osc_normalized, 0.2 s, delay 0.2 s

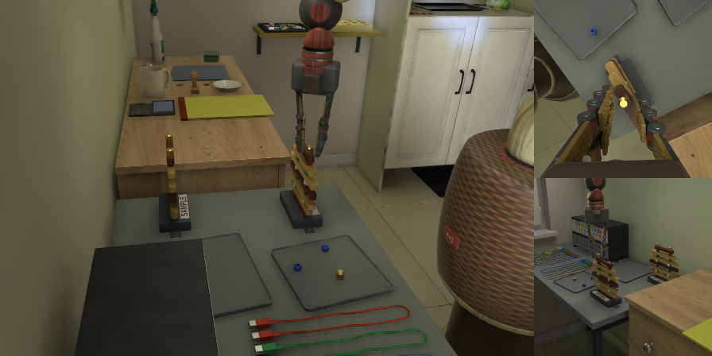R 497 -134 980, 0 0 -100, 91 -41 0, 26. Base. Camera 735 781 1384, -14 -88 -46, -99 14 3

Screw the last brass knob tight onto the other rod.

[-0.016, 0.137, 0.127, 0.001, 0.000, 0.046, 0.60, 0.000, 0.000, 0.000]
